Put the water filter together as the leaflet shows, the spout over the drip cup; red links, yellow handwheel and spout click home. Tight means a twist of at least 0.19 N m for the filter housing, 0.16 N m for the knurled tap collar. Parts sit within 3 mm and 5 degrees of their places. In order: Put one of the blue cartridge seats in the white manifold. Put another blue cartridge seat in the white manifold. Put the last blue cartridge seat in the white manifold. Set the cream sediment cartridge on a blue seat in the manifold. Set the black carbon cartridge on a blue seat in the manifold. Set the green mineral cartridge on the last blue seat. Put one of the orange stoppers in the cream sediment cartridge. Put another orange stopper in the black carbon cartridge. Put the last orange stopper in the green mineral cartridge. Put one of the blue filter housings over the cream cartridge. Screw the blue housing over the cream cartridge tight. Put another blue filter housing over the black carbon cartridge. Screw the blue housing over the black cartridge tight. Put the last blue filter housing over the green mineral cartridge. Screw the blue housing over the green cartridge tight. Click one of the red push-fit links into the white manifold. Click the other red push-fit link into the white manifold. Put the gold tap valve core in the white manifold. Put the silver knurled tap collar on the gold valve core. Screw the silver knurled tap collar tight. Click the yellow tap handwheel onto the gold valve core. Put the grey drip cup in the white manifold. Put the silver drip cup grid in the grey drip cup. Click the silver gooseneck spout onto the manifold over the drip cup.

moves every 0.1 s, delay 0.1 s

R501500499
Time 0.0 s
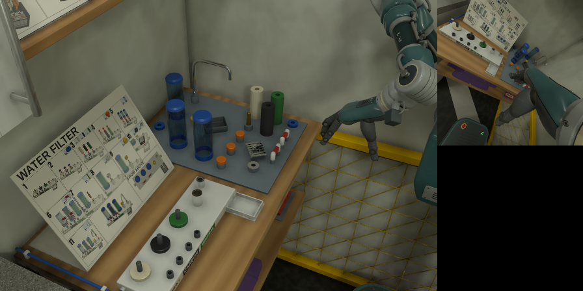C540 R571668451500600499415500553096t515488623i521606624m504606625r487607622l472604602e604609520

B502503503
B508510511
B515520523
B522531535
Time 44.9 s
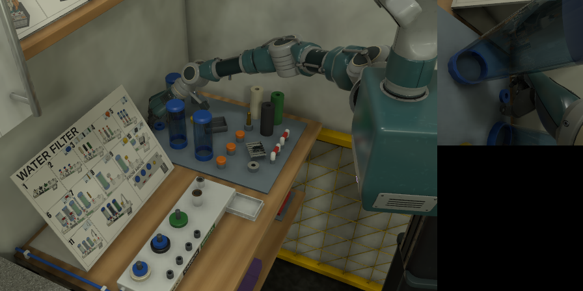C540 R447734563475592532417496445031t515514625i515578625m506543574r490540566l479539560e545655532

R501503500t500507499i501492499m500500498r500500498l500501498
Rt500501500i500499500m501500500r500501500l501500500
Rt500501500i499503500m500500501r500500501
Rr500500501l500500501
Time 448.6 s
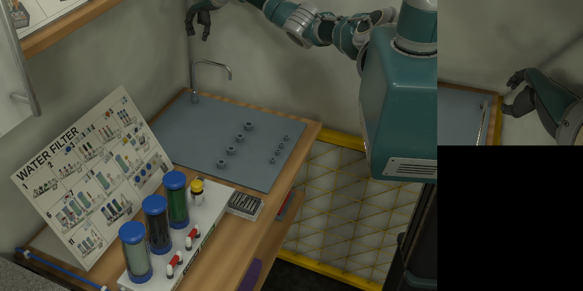C540 R480676611488598487427500569045t515517625i524576625m506576625r490540566l479539560e556634537

R504497496
hold
hold
hold
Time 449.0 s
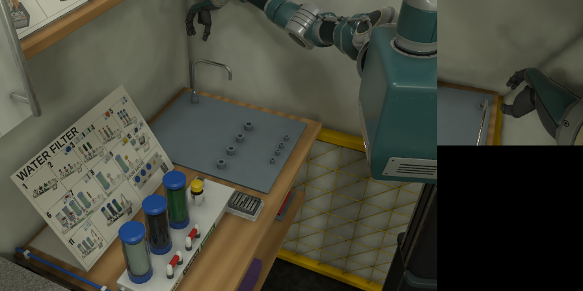C540 R480676610488598487427500569045t515517625i524576625m506576625r490540566l479539560e557635537

R501501497
R502505497e499503501
R502510497e499509501
R502516498e498516500
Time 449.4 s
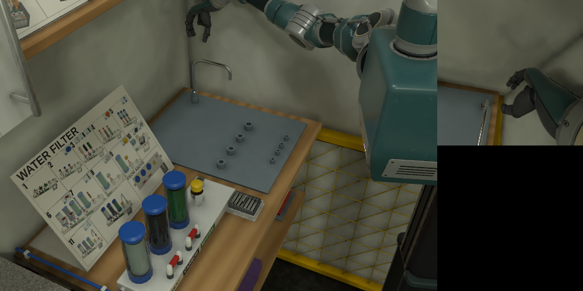C540 R480679610488598487427501569045t515517625i524576625m506576625r490540566l479539560e558637538

R502521498e496521499
R502526498e496524499
R502528497e496524498
R501525497e496522499
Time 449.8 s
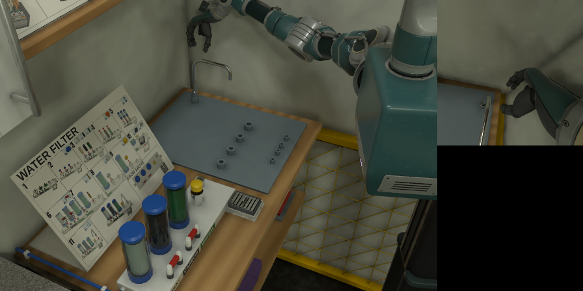C540 R480689610488598487427500569045t515517625i524576625m506576625r490540566l479539560e558647537

R502523497e496522499
R502521498e496521499
R502523497e496522499
R502522497e497521499
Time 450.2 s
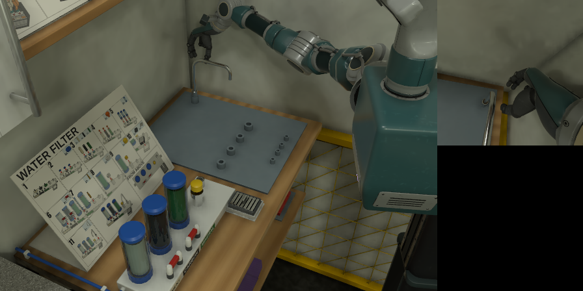C540 R480700610488598487427500569045t515517625i524576625m506576625r490540566l479539560e558657537

R502520497e497520499
R502519498e496519500
R501521498e496520500
R501521498e496521499
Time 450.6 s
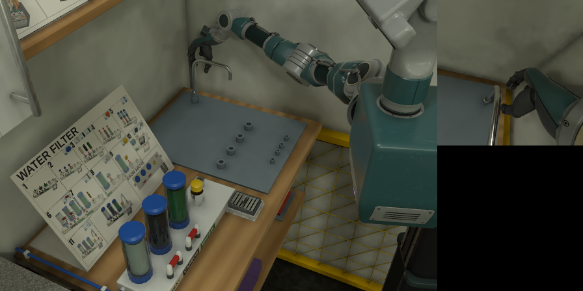C540 R480709610488598487427500569045t515517625i524576625m506576625r490540566l479539560e558666537

R502521498e497522499
R502519497e497521500
R502515497e497519500
R502508498e497511500
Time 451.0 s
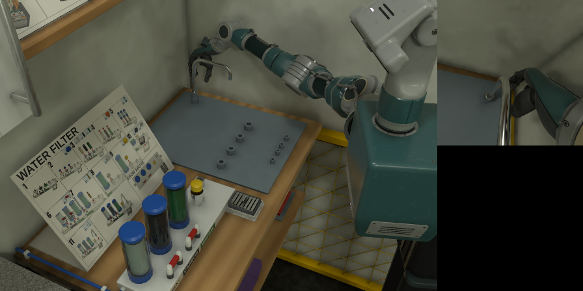C540 R480717610488598487427501569045t515517625i524576625m506576625r490540566l479539560e558676537

hold
hold
hold
hold
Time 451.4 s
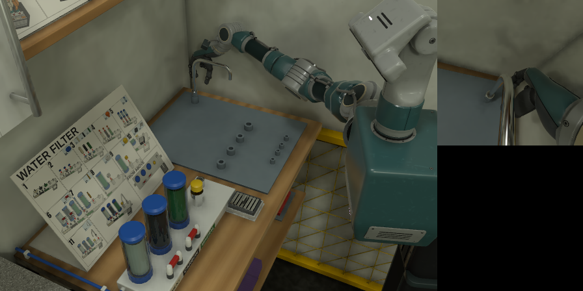C540 R480718610488598487427500569045t515517625i524576625m506576625r490540566l479539560e558677538

R501501498
hold
R501500498501500500500
hold
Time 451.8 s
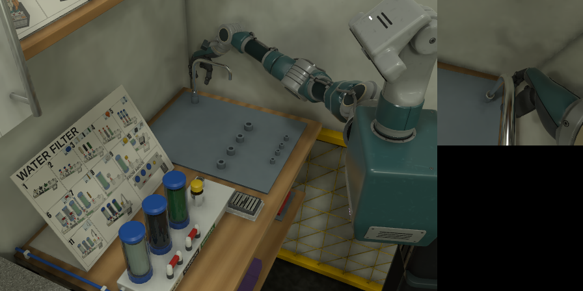C540 R480719610488598487427500569045t515517625i524576625m506576625r490540566l479539560e558677537

hold
hold
R500504494498500503500
R498509489495500505500
R496512486494500506500
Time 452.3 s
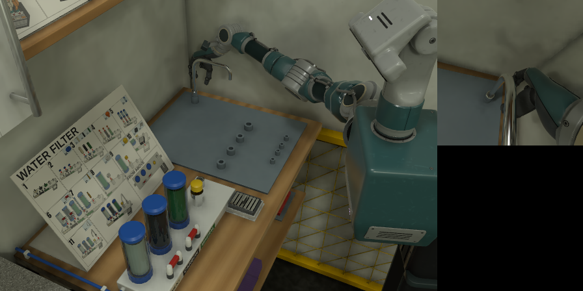C540 R480720609486598486427499569045t515517625i524576625m506576625r490540566l479539560e559679537

R495510486494500506500
R496508486494500506500
R497505488494500506500
R498503489495500505500
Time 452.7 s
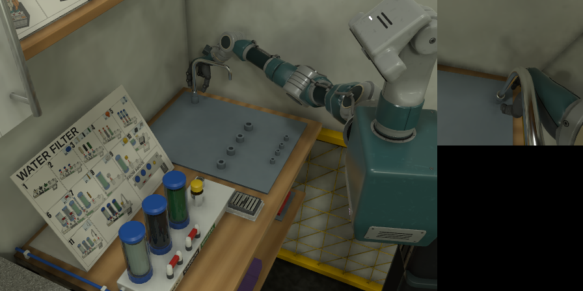C540 R477724604478595477427500569045t515517625i524576625m506576625r490540566l479539560e560683536

R499501491497500503500
R500500494
R501499497499500501500
hold
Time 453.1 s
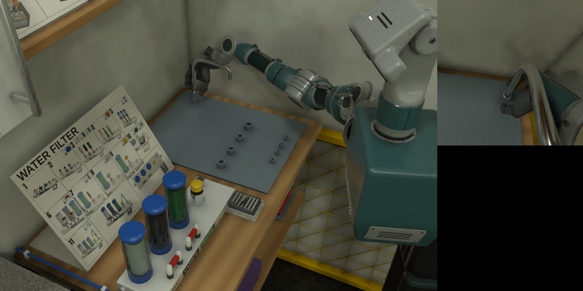C540 R476725601474593473427500569045t515517625i524576625m506576625r490540566l479539560e560684535

hold
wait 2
Rt500506500i500495500m500495500
hold
Ri500495500m500495500
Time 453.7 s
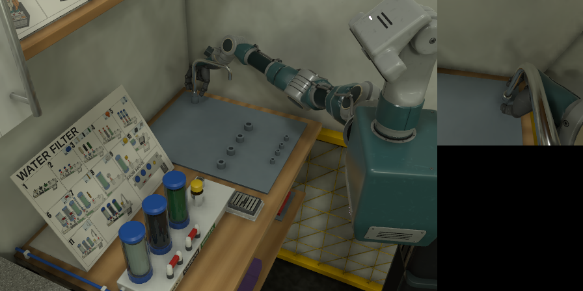C540 R476725601474593473427500569039t515520625i524574625m506574625r490540566l479539560e560684535

Rt500505500i500495500m500495500
Rt500504500i500495500m500496500
Rt500505500i500495500m500495500
Rt500505500i500495500m500495500
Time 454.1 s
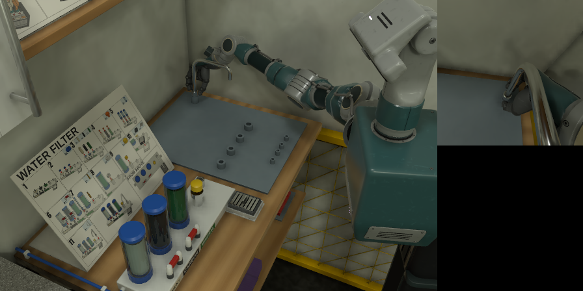C540 R476725601474593473427500569027t515525625i524567625m506568625r490540566l479539560e560684535

Rt500505500i500495500m500495500
Rt500505500i500495500m500495500
Rt500505500i500499500m500495500
Rt500505500m500501500
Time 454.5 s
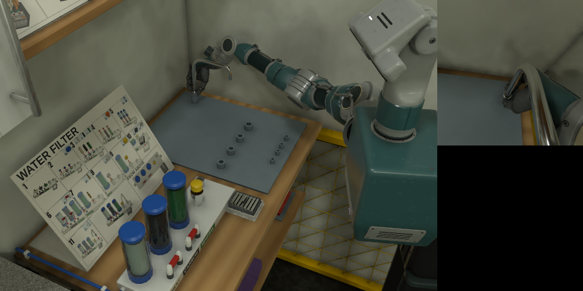C540 R476725601474593473427500569018t515530625i524563626m506563625r490540566l479539560e560684535

Rt500504499i499496499m500498499
Rt500508497i499493498m500496498r500500498l500500498
Rm500494498r500500497
Rt501509497i499493498m500494498r500500497l500500497
Rr500500497
Rt501510497r500500497l501500498
Rr500500497l501501498
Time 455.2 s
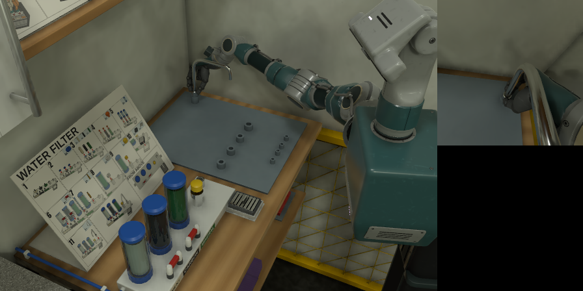C540 R476725601474593473427500569015t515532624i524562625m507562625r490540562l479540556e560684535

Ri499493498r500500497l501501498
R501493497m499494498l500500498
R502483497t501510497r500501497l500500498
R502475492t501511497m500493497l500500498
R503474480m500493497l500501498
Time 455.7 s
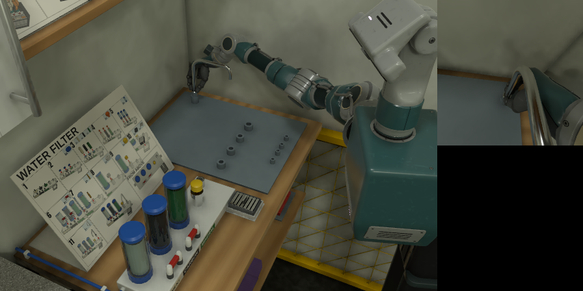C540 R476722601474593473427500569008t515536623i523558624m506561625r490540559l479540553e561683536

R504480466500500499500i499496499m500496498r500501499
R505487451t501503499m500492497
R505491443500500499500t501504499r499501499l500501499
R504494437t500502500i500499500m500491497r499501499
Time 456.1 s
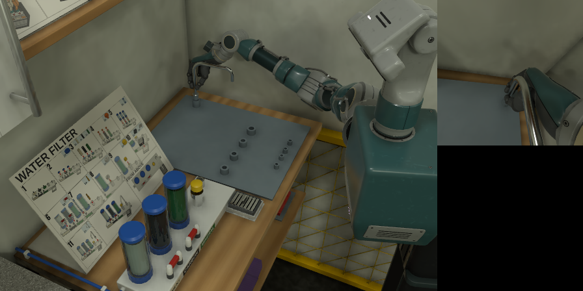C540 R478714589474593474428499570004t516541622i523556624m506564626r490541557l479541552e576688536

R503497435499499498500t500503499i500499500r499501499
R502503433t500504499i500498500r500502499
R501512425503498495500
R498500498502500500500m500499500r500501500 B500500501
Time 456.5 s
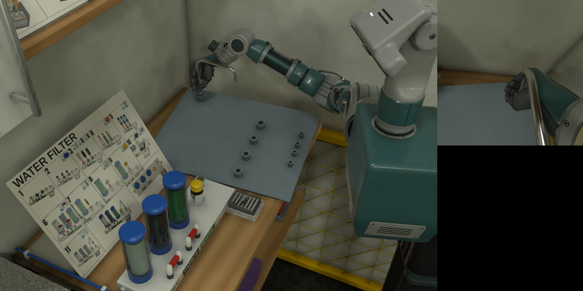C540 R481707575472590468430503571000t516545621i523557625m506555623r490543556l478542551e581689536

R497499498
hold
Rt500502499i500496499m500498500
hold
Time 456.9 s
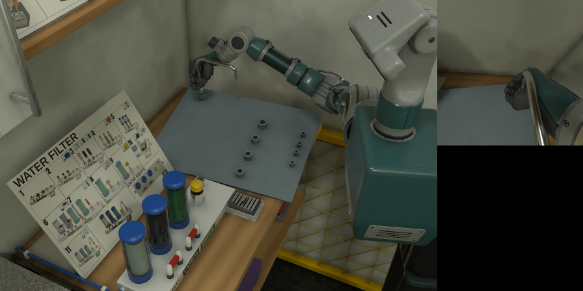C540 R480705574471590468430503571000t516545621i523555625m506555623r490543556l478542551e581689536

hold
R500502496t500503500
R500501497m500498500
R500501498503500499500t500504499i499496499m500498499
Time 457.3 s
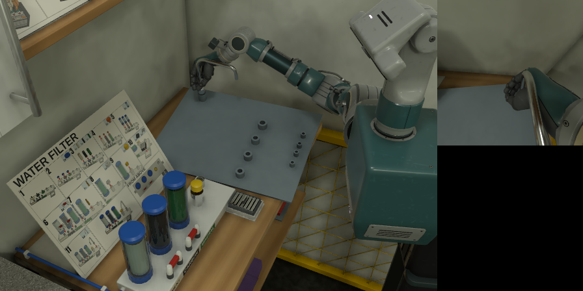C540 R480706575471590468430502571000t516545622i524554625m506554623r490543556l478542551e581689536

R500500498i499495499m500497499
R500500499t500504498
R501500499
R501500500
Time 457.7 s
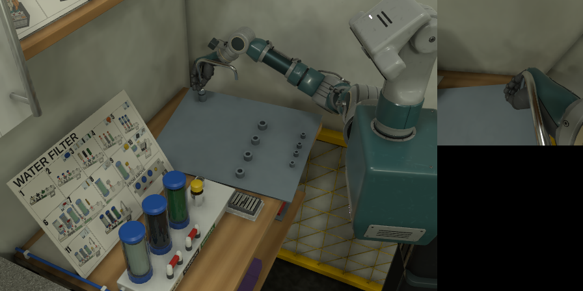C540 R480706576471591469430502571000t516545622i524554625m506553624r490543556l478542551e581689536

R501499500t500505498
R501499500
hold
R501499499
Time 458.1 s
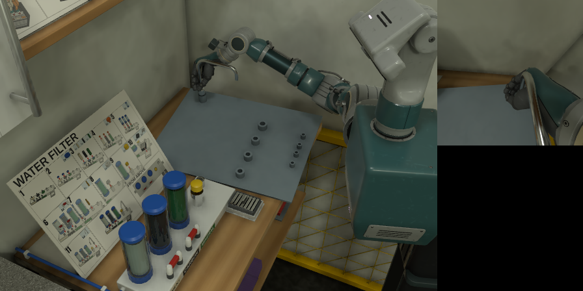C540 R480707577471591469430502571000t516545622i524553625m506553624r490543556l478542551e581689536

R501501500501500500500
R501503501500500501500
R501504501499500501500
R502504501499500501500
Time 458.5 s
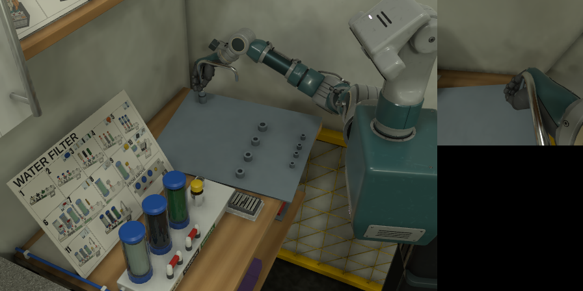C540 R480709577471590468430502571000t516545622i524553625m506553624r490543556l478542551e581690536

R502505502499500501500
R502505502498499501500
R502505502498499501500
R502504502499500501500
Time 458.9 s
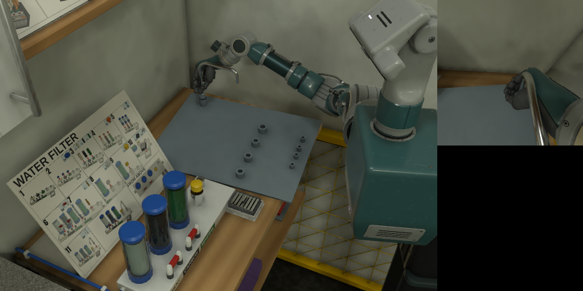C540 R481712579469588464429505571000t516545622i524553625m506553624r490543556l478542551e580691535

R502503502499500501500
R502503501499500501500
R502503501
R502502501500500501500
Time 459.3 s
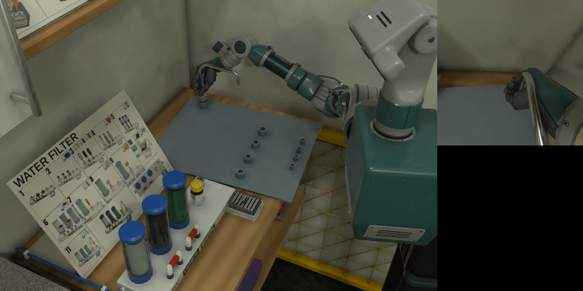C540 R481714579468586461429506570000t515545622i524553625m506553624r490543556l478542551e580692535

R502501501500500501500
R501500501500500501500
R502500502500500500500
R502499502
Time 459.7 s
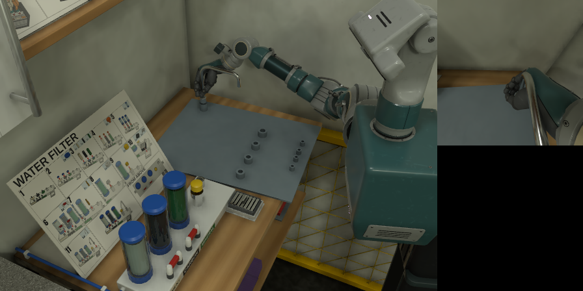C540 R482716580467585459429506570000t515545622i524553625m506553624r490543556l478542551e580693534

R502498502501501500500
hold
hold
R501499499500500500500t500502500i499497499m500499500
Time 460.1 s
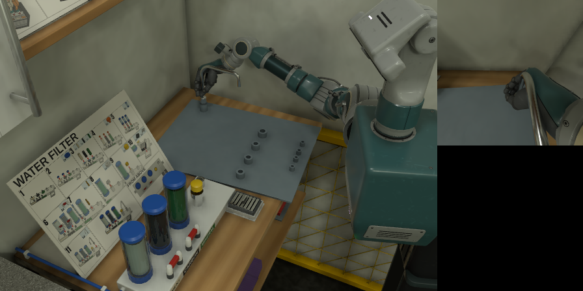C540 R482716581467585459430506571000t515545622i524553625m506553624r490543556l478542551e580693534

R501499499t500501500i499498499
Rt500499500i500499499m500500501
Rr500499501l501499501
Rr500499502l501499502
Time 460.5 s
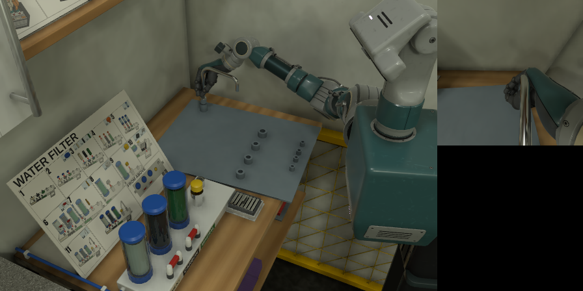C540 R482716581467585459430506571000t515543622i523553625m506553625r490543556l478542551e579693534

Rr500499502
R501499499t500501500m500500499r500500502
R501499500r500500501l500500501
hold
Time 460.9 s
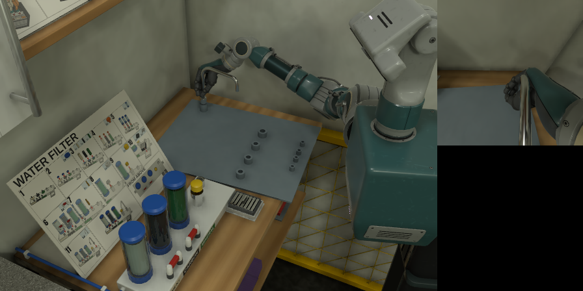C540 R482716581467585459430506571000t515543622i524553624m506553624r490542558l479541553e579693534

hold
Rt500502500i499498500m500499500
Rt500493502i500504501m500504501r500499505l501498504
Rt500487502i501509501m500510501r500499504l500499504
Rt500482501i501514500m500515501r500499503l500499503
